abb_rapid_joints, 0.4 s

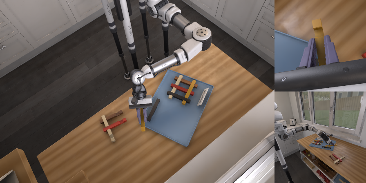R joints -2 96 92 106 128 72 -77, 677 -471 88, 57 -41 -71, -58 -82 0, 17. Torso joints 627. Base. Camera 1024 -606 1092, -43 19 -88, 60 79 -13
MoveAbsJ [-2.1,96.2,91.8,105.9,127.8,72.2,-76.6], vmax, fine, tool0;
g_MoveTo 17.0;
Set_torso [627.2];
Set_base [0.0,0.0,0.0];

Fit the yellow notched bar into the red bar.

MoveAbsJ [17.9,95.8,93.3,93.1,129.1,88.7,-93.8], vmax, fine, tool0;
g_MoveTo 10.2;
Set_base [0.0,-0.1,0.0];
